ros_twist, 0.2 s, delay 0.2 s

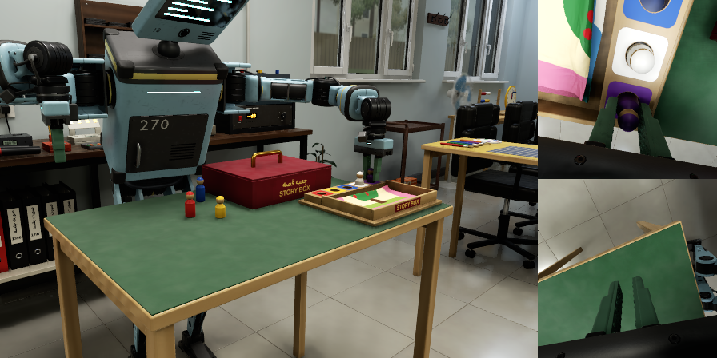R 469 -364 172, 0 1 -100, -100 -1 0, 15. L 539 502 49, 0 0 -100, -98 -18 0, 25. Base. Camera 1509 -438 343, -84 49 -23, 50 86 1

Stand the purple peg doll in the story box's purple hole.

right_twist: {linear: {x: 0.000, y: 0.000, z: 0.000}, angular: {x: 0.00, y: 0.00, z: 0.00}}
right_gripper: {position: 0.015}
left_twist: {linear: {x: 0.000, y: 0.000, z: 0.000}, angular: {x: 0.00, y: 0.00, z: 0.00}}
left_gripper: {position: 0.040}
cmd_vel: {linear: {x: 0.000, y: 0.000}, angular: {z: 0.00}}
